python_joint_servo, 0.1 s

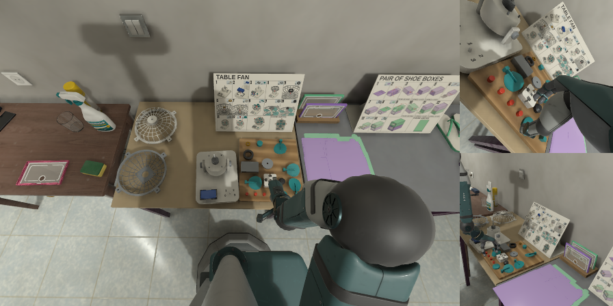R joints -80 44 136 -38 -17, 127 409 96, 18 1 -98, -6 100 0, 58, tips 15 10 125, 21 83 126, 4 83 125. Torso joints 715. Base. Head 90 65. Camera -60 234 884, 0 42 -91, 100 0 0
arm.servo_j([-1.397, 0.761, 2.379, -0.666, -0.294])
arm.gripper.move(0.058)
arm.move_thumb(0.015, 0.010, 0.125)
arm.move_index(0.021, 0.083, 0.126)
arm.move_middle(0.004, 0.083, 0.125)
torso.move(0.715)
base.move(0.000, 0.000, 0.000)
head.move(1.570, 1.134)

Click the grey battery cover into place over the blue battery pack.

arm.servo_j([-1.409, 0.772, 2.347, -0.641, -0.267])
